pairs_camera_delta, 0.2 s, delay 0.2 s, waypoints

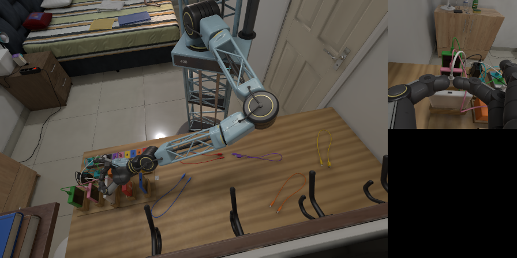R -418 234 831, -87 41 27, -20 -80 57, 4, tips 0 -17 159, 30 95 177, 0 11 161, -30 94 176. Camera 1016, -4 -58 -81

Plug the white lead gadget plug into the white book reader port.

position x=+2 y=+12 z=+18 grip=-4 thumb thumb_x=+0 thumb_y=+11 thumb_z=-7 index index_x=+0 index_y=+0 index_z=+0 middle middle_x=+0 middle_y=-16 middle_z=-9 ring ring_x=+0 ring_y=+0 ring_z=+0
